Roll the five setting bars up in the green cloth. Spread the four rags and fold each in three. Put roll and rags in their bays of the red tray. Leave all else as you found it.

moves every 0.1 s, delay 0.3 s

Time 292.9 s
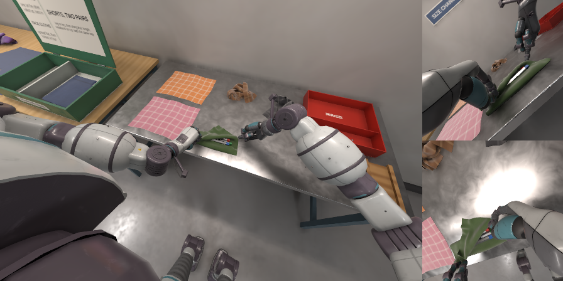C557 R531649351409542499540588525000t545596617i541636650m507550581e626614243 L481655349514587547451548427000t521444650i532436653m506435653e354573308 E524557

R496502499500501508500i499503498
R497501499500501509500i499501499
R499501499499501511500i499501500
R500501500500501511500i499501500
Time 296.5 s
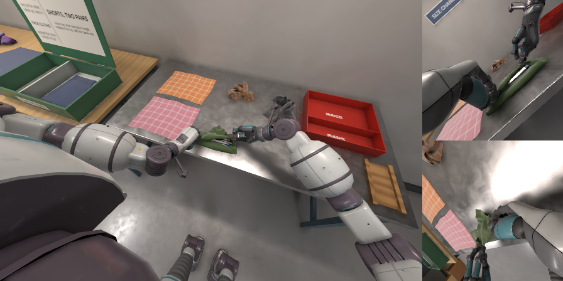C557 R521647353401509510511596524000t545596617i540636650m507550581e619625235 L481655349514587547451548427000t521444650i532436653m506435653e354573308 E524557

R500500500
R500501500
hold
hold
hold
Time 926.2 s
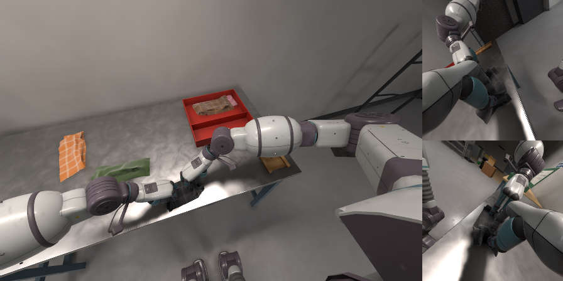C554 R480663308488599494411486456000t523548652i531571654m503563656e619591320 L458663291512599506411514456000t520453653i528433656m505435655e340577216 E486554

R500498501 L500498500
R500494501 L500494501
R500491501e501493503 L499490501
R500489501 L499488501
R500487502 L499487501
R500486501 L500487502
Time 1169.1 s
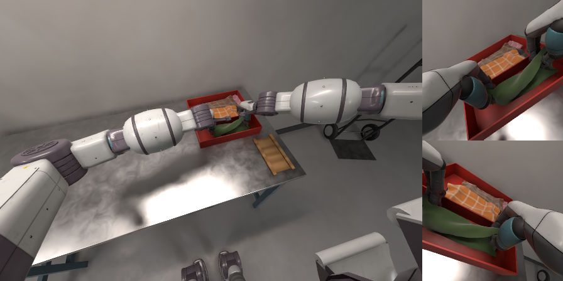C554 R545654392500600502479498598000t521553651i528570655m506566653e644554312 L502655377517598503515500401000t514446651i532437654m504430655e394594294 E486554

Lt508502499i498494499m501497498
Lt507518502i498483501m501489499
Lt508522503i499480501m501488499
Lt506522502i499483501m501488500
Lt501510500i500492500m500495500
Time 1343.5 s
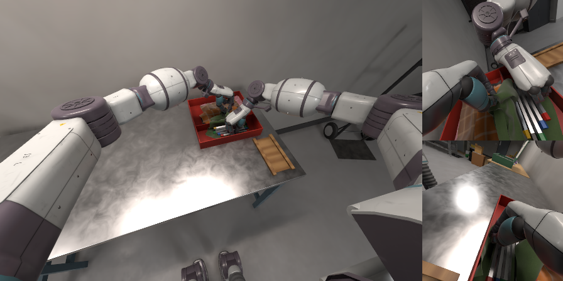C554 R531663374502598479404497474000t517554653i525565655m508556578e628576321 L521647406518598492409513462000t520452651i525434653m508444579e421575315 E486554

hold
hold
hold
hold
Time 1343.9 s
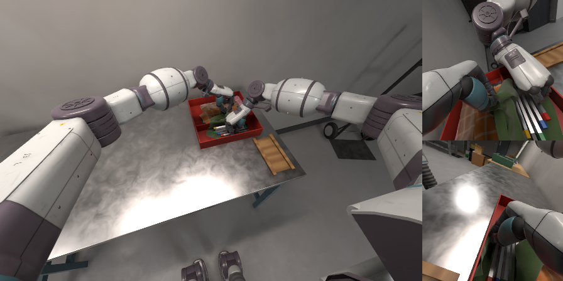C554 R531663374502598479404497474000t517554653i525565655m508556578e628576321 L521647406518598492409513462000t520452651i525434653m508444579e421575315 E486554

hold
hold
hold
hold
hold
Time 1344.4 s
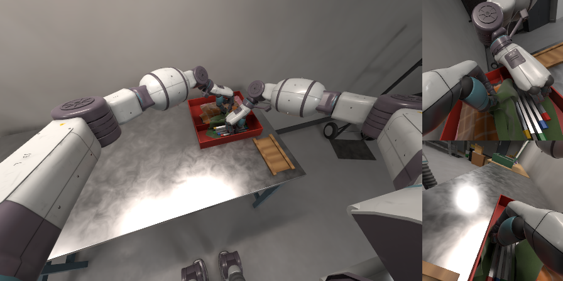C554 R531663375502598479404497474000t517555653i525565655m508556578e628576321 L521647406518598492409513462000t520452651i525434653m508444579e421575315 E486554

hold
hold
hold
hold
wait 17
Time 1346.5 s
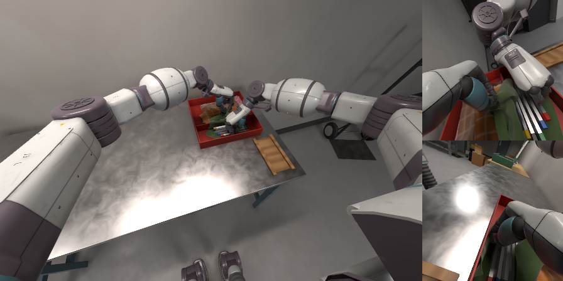C554 R531663375502598479404497474000t517555653i525565655m508556578e628576321 L521647406518598492409513462000t520452651i525434653m508444579e421575315 E486554

hold
hold
hold
hold
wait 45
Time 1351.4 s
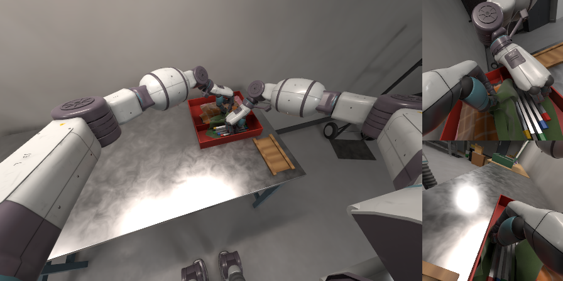C554 R531663375502598479404497474000t516555653i525565655m508556578e628576321 L521647406518598492409513462000t520452651i525434653m508444579e421575315 E486554

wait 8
R500500500
R500499500
R500498501
R500497501
R500497500
hold
R499499500t508524490i505474488m500499503
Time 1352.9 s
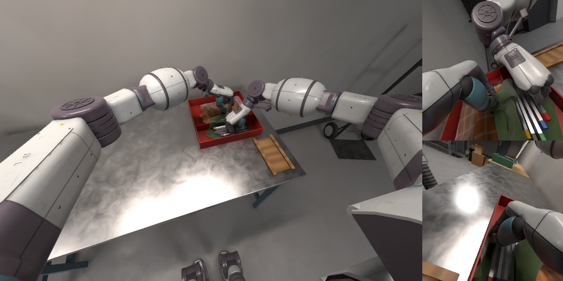C554 R531662375502598479404496474000t516555653i525565655m508556578e628576321 L521647406518598492409513462000t520452651i525434653m508444579e421575315 E486554

Rt506505497i501492496m500500506
Rt505492500i500506500m500498512
Rt504490500i500508501m500500508
Ri500507501m500500507
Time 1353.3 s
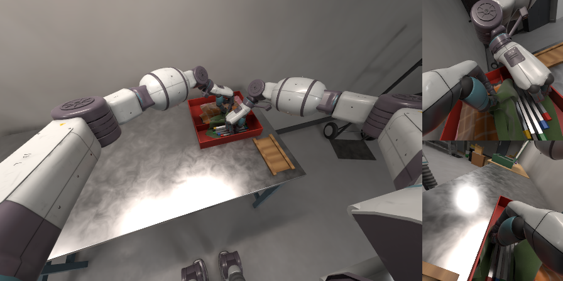C554 R531661375502598479404496474000t516554653i525565655m508556580e628575321 L521647406518598492409513462000t520452651i525434653m508444579e421575315 E486554

Rm500500504
Rt500499500
Rt500499500i499501500
R499500499t500498500i499502499
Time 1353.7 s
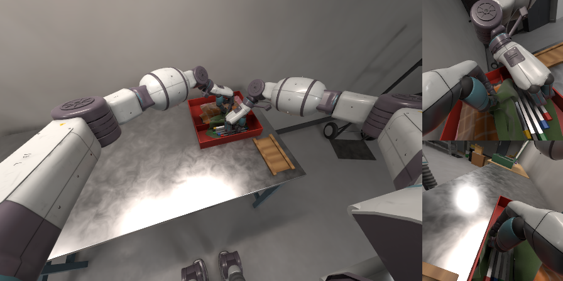C554 R531661375502598479404496474000t521545653i525572656m508555590e628575321 L521647406518598492409513462000t520452651i525434653m508444579e421575315 E486554

R498500499t501499500i499500499
R497500499t501496500i499503499
R496500499t501498500i500502500
R495500499t500495500i499505500
R495500499t500498500i500502500
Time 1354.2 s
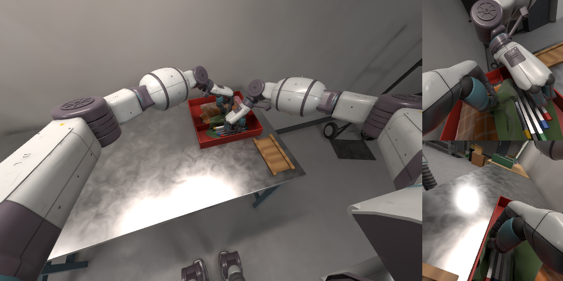C554 R530661374502598479404496474001t521543653i524573655m508555593e628575321 L521647406518598492409513462000t520452651i525434653m508444579e421575315 E486554

R495500499t500495500i499505500
R495500499t500498500i500502500
R494500499t500495500i499505500
R494500498500501499500t500498500i500502500
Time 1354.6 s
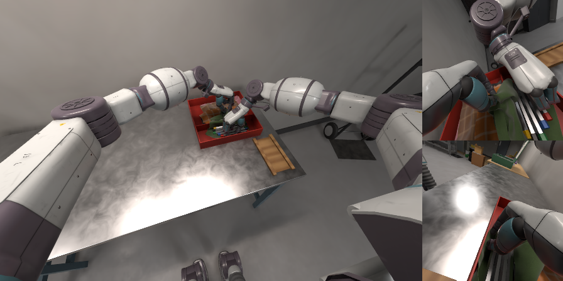C554 R528661374502598479404496474007t521539653i524577655m508555593e627576321 L521647406518598492409513462000t520452651i525434653m508444579e421575315 E486554

R494500498t500495500i499505500
R494500499t500499500i499502500
R493500499t500495500i499505500
R494500499t500498500i500502500
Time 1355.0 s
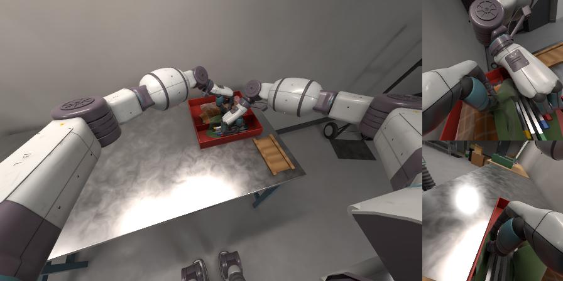C554 R526661374502598479404497474012t521535653i523580655m509555593e626576322 L521647406518598492409513462000t520452651i525434653m508444579e421575315 E486554

R494500499t500495500i499505500
R494500499t501499500i500501500
R494500498t500496500i499504500
R495500498t500498500i500501500
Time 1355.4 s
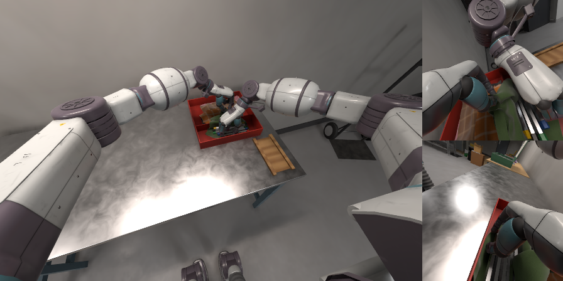C554 R523661373503598479403497474018t521531653i523585655m509555593e625577323 L521647406518598492409513462000t520452651i525434653m508444579e421575315 E486554

R495500499t500495500i499505500
R495500499t500499500i500501500
R496500499t500496500i499504500
R497500499t500499500i500501500
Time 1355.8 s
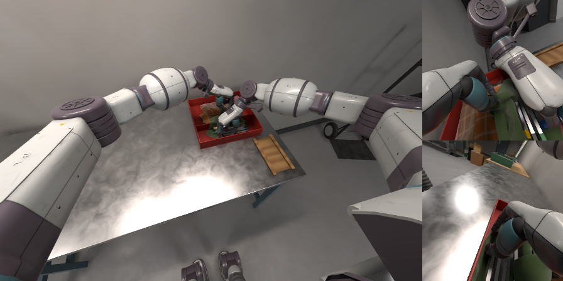C554 R521661372503598479403497475023t521528653i522588655m509555593e624577323 L521647406518598492409513462000t520452651i525434653m508444579e421575315 E486554

R497500499t500495500i499505500e499496502
Rt500493500i499507500e499496502
R499500501501501500500t500490500i499510500
R500501501500502500500t500491500i500509500
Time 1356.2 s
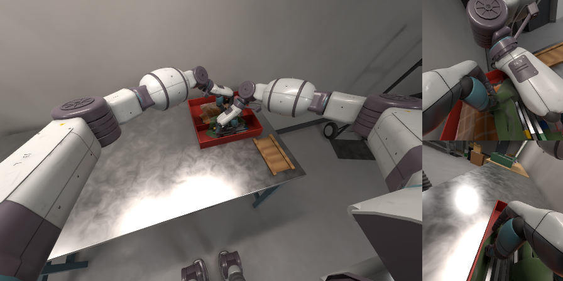C554 R519661372503598479403497474028t521525653i522591655m509555593e623577324 L521647406518598492409513462000t520452651i525434653m508444579e421575315 E486554

R500500501500503500500
R500500502
R500500502500502500500
R499501502500502500500
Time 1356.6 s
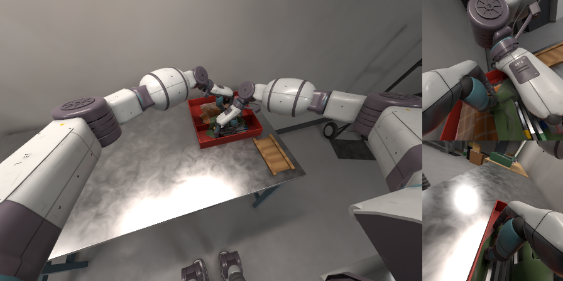C554 R519661372503598479403497476042t521516653i521601655m509555593e623577324 L521647407518598492409513462000t520452651i525434653m508444579e421575315 E486554

R500500501501503500500
R500500501
R500500502501502501500
R499501502501503501500
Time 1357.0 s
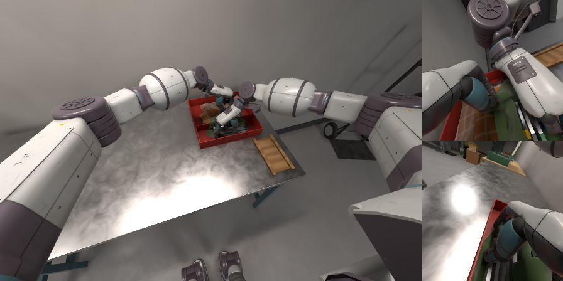C554 R519661373502598479402497479045t521513653i521603655m509555593e623577324 L521647407518598492409513462000t520452651i525434653m508444579e421575315 E486554

R499501502
R500500502501502500500
R500500503502502501500
R500500503502502501500
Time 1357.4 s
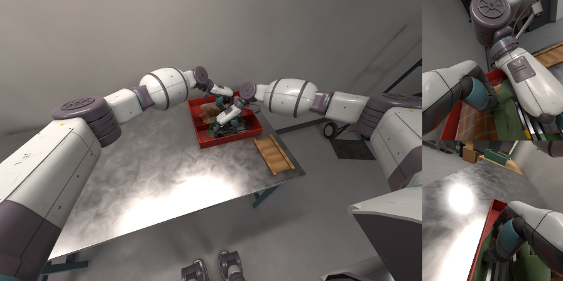C554 R518661373501598480402497483046t522513653i521603655m509555593e624577323 L521647407518598492409513462000t520452651i525434653m508444579e421575315 E486554

R500501502502502500500
R499500502502502500500
R499500502502502501500
R499500502503502501500
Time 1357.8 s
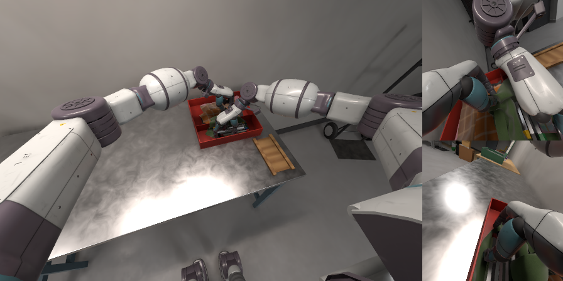C554 R518662374499598482401497486046t522513653i521603655m509555593e625576322 L521647407518598492409513462000t520452651i525434653m508444579e421575315 E486554

R499501503503502500500
R499500503503502500500
R499500503503502501500
R499500503503502501500t497500501
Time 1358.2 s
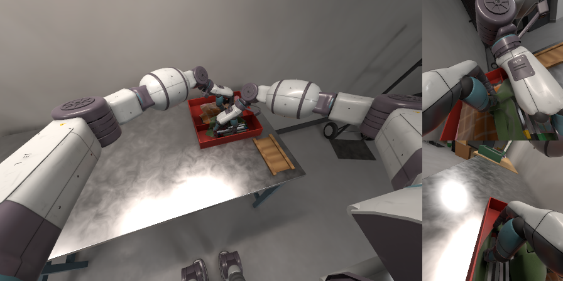C554 R518662375498599486401497489046t522513653i521603655m509555593e627576321 L521647407518598492409513462000t520452651i525434653m508444579e421575315 E486554

R499500503503502500500
R499500503504502500500t495501500
hold
Rt494502499
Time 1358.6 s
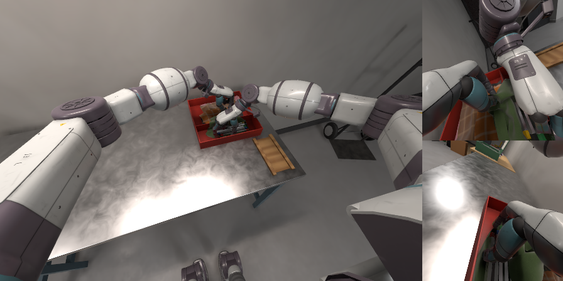C554 R518662376498599490400497492047t524512653i521603655m509555593e628576321 L521647407518598492409513462000t520452651i525434653m508444579e421575316 E486554

Rt494502499
hold
Rt494502499
R500500501500502500500
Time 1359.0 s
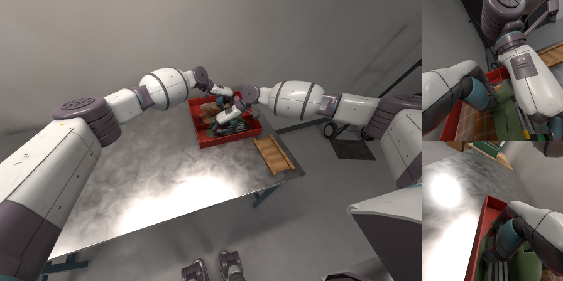C554 R517661377498600493400497494047t523512654i521603655m509555593e629575320 L521647407518598492409513462000t520452651i525434653m508444579e421575316 E486554

R500501500500504499500
R501501500500504499500t495502500
R500501500500503500500
R500501500500502500500
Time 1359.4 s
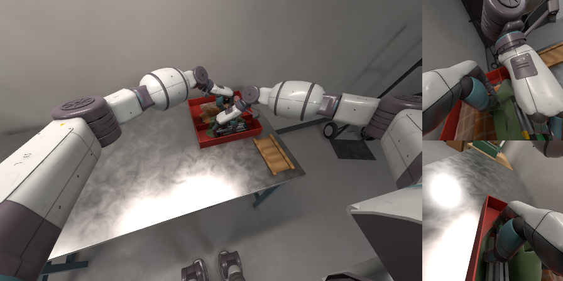C554 R517662377498600493400497496046t521512653i521603655m509555593e629575320 L521647407518598492409513462000t520452651i525434653m508444579e421575315 E486554

R500502499t498501500
R500503500
R500504500t499501500
R500503500500500500500t500501500
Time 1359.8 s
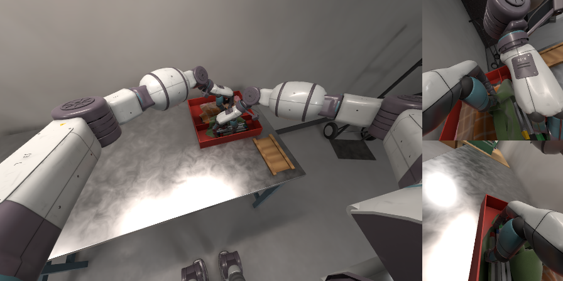C554 R518662377498600493400498501045t519513653i521603655m509555593e630575319 L521647407518598492409513462000t520452651i525434653m508444579e421575316 E486554

hold
Rt501500500
R500501500
Rt501500500
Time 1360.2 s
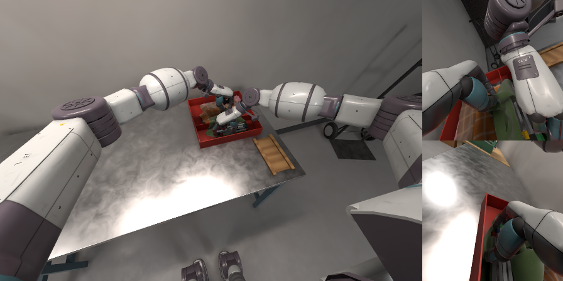C554 R518663377498600493400499501045t519513653i521603655m509555593e630575319 L521647407518598492409513462000t520452651i525434653m508444579e421575316 E486554

L500501500
R500501499t501500500
Rt501500500 L500501500499500500500
R501501499499499500500
R501501499t502500500
